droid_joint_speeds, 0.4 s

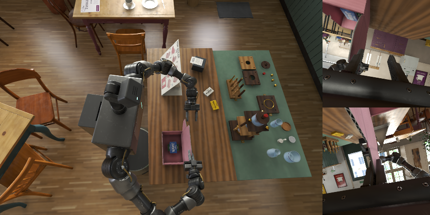R joints 50 42 -64 95 -49 30 39, 471 -97 1059, -15 93 -34, -99 -15 3, 3. L joints 28 43 -41 91 -54 17 30, 485 161 972, 13 -90 -41, 99 15 -3, 56. Torso joints 894. Base. Camera 249 -296 2249, -1 38 -92, 99 12 4

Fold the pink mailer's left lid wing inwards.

[0.00, 0.00, 0.00, 0.00, 0.00, 0.00, 0.00, 1.00, -0.05, 0.01, 0.02, 0.09, 0.03, -0.04, 0.03, 0.46, 0.000, 0.000, 0.000, 0.000]
